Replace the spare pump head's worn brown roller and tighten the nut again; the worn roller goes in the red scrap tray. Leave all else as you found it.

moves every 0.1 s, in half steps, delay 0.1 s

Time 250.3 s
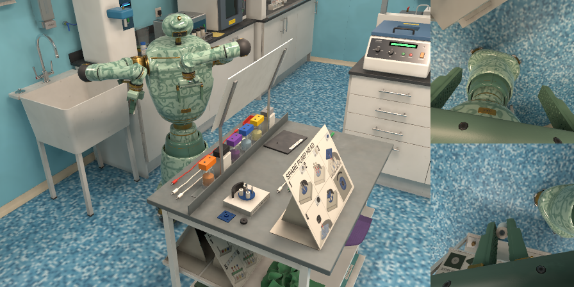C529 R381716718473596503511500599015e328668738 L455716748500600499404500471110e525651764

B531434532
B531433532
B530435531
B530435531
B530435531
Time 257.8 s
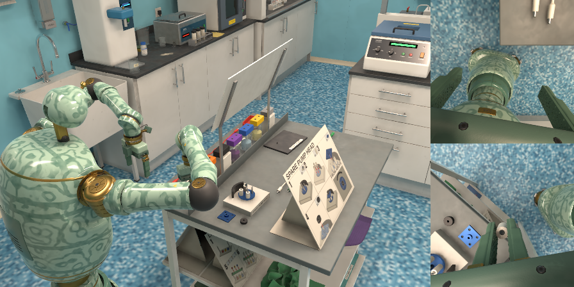C529 R475716535510596475407500463015e483668478 L414716586500600501570500429110e368651641

hold
hold
hold
hold
hold
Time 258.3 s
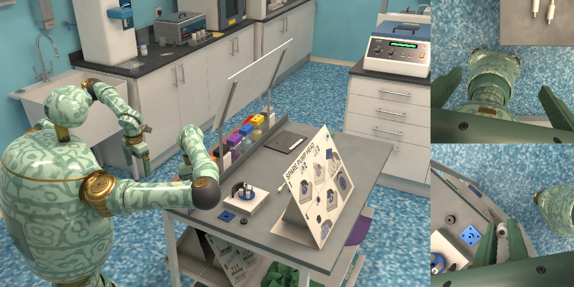C529 R476716536510596475407500462015e484668479 L415716586500600501571500430110e368651640

hold
R514498504500492500500
R533498511500484500500
R550500517500474500500
R564500521500468500500
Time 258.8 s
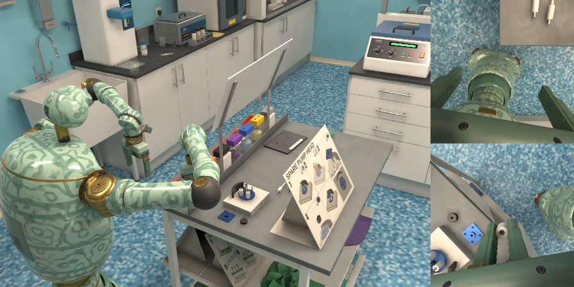C529 R480716537511596476410500457015e484668479 L415716586500600501571500430110e368651640

R571498523500464498500
R573498525500462498500
R575498525500460498500
R575498525500460498500
R575498525502462498500
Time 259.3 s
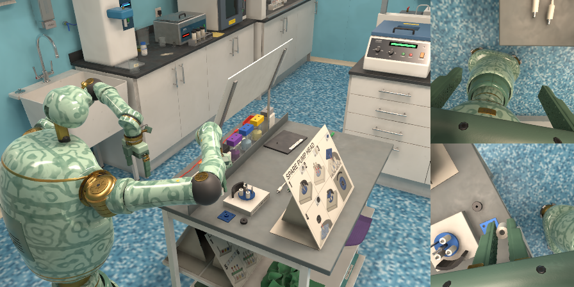C529 R498716543518596480428499431015e485666482 L415716586500600501571500430110e368651640

R573498527502462498500
R567498528500462498500
R562498531500462498500
R553498538500462498500
R547498549500464500500
